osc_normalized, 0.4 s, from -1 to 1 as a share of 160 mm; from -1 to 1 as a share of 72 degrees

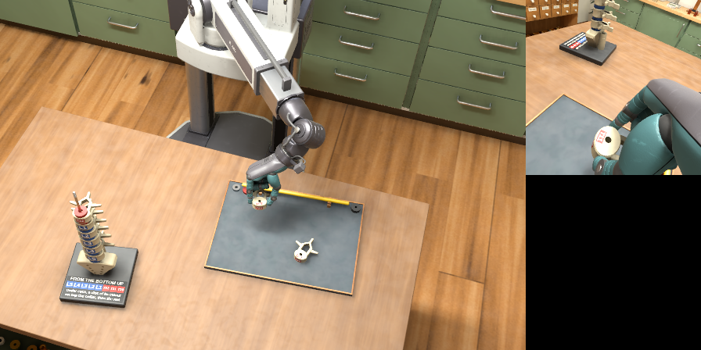R 585 294 129, 38 8 -92, 21 -98 0, 15, tips 15 22 122, 15 72 123, 7 33 76, -8 29 69, -17 30 60. Base. Camera 1570 564 1615, -58 -15 -80, -29 96 3

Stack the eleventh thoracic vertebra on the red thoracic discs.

[0.239, -0.325, 0.424, -0.004, 0.006, -0.005, 0.99, 0.002, 0.023, -0.006, 0.006, -0.024, -0.006, 0.001, 0.002, -0.021, 0.001, 0.000, -0.017, -0.005, 0.007, -0.013, 0.000, 0.000, 0.000]
